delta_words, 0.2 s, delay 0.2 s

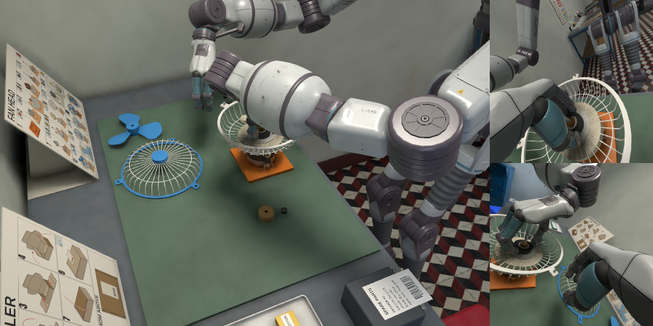R -122 685 1005, -2 98 -20, -18 -20 -96, 28, tips 21 34 153, 33 82 154, 9 83 154. L 31 712 913, -1 100 1, -57 1 -82, 42, tips 22 -25 153, 34 -88 155, 9 -88 154. Base. Camera 844, -1 68 73, 100 2 0

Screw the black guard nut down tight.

R right 0 tipaway 0 open 1t500500500i500500500m500500500 L left 1 up 2 tipnear 1 cw 24 open 1t500501500i500499500m500499500 B500500500
